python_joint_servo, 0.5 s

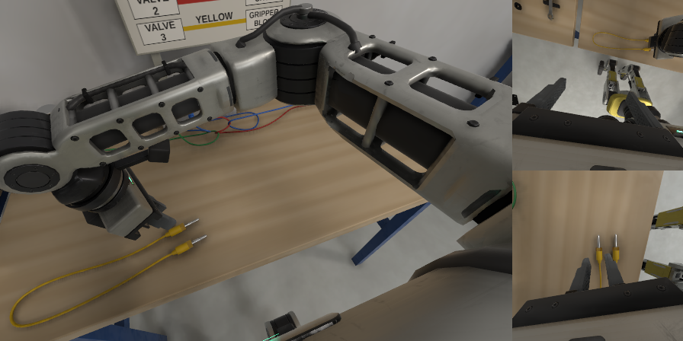R joints 87 -7 -96 91 84 -101 168, 341 61 75, 10 -28 -95, -94 -35 1, 26. L joints 25 123 23 129 -33 102 -135, 199 278 351, 0 0 -100, 0 -100 0, 110. Torso joints 416. Base. Head -20 52. Camera 111 -25 433, 58 -21 -78, -34 -94 0
right.servo_j([1.527, -0.119, -1.681, 1.595, 1.467, -1.763, 2.926])
right.gripper.move(0.026)
left.servo_j([0.432, 2.152, 0.400, 2.255, -0.582, 1.786, -2.352])
left.gripper.move(0.110)
torso.move(0.416)
base.move(0.000, 0.000, 0.000)
head.move(-0.350, 0.900)

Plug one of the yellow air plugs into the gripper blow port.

right.servo_j([1.511, -0.108, -1.696, 1.602, 1.447, -1.745, 2.923])
left.servo_j([0.433, 2.151, 0.400, 2.255, -0.582, 1.787, -2.352])
